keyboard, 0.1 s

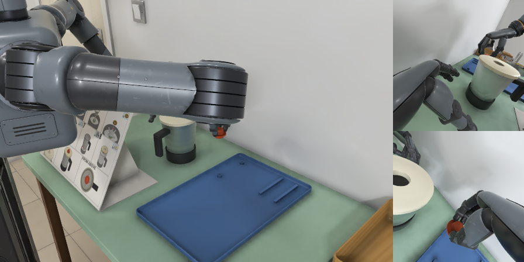R 47 485 959, 1 100 0, 51 -1 86, 23, tips 17 27 123, 25 65 124, 6 69 125, -14 43 57. L -119 535 1156, 2 55 -84, -100 8 4, 96, tips 17 13 122, 29 -106 123, 6 -107 125, -13 -40 66. Base. Camera 618, -2 45 89, 100 4 0

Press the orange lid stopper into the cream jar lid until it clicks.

R> a15 r15 w10 q3 x15
